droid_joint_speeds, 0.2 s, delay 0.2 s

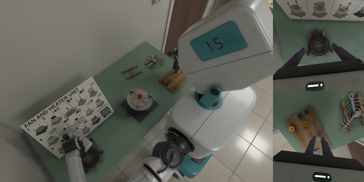R joints 94 73 -110 114 -96 75 -12, 388 -353 872, 0 0 -100, 81 -58 0, 27. L joints 107 90 -122 107 -95 75 28, 352 480 871, 0 0 -100, 17 -99 0, 125. Torso joints 387. Camera 59 388 1809, 37 -37 -85, -71 -71 0

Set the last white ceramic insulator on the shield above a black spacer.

[-0.04, 0.00, -0.02, -0.02, -0.03, -0.04, 0.00, 0.79, 0.00, 0.00, 0.00, 0.00, 0.00, 0.00, 0.00, 0.02, 0.000]
